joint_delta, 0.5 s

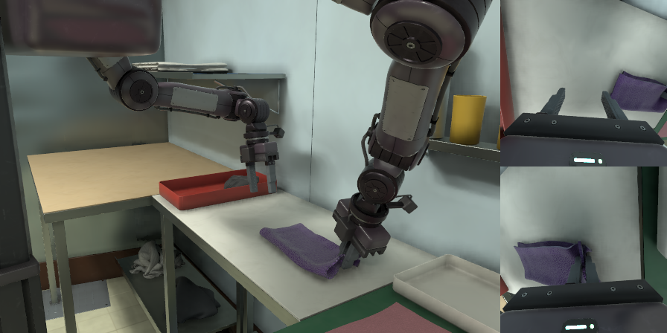R joints 48 49 -89 78 -36 -1 -51, 464 -211 17, 14 38 -91, -31 -86 -40, 7. L joints 33 4 -9 51 -75 -68 -106, 538 109 81, -3 -21 -98, -8 -97 21, 70. Torso joints 871. Base. Camera -168 -621 388, 65 72 -24, 74 -67 0

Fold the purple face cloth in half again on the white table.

R533519513578450448538498 L498500501503498499502500 B500500500
